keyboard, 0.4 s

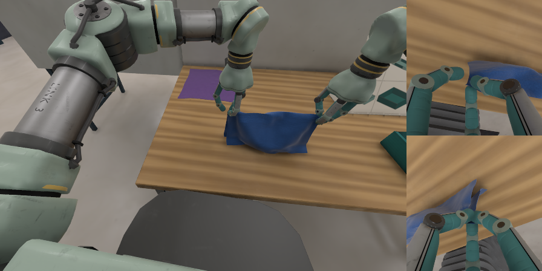R 357 335 357, -9 100 1, 35 4 -94, 0, tips 0 -8 144, 0 2 147, -11 2 145. L 90 340 409, 0 100 0, 79 1 62, 12, tips 0 3 143, 22 -12 146, -9 -11 142. Base. Head 9 49. Camera 1278, 0 75 66, 100 0 0

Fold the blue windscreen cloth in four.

R> a7 r32 w12 q1 l3 z16 L> a11 r34 w7 q8 x4
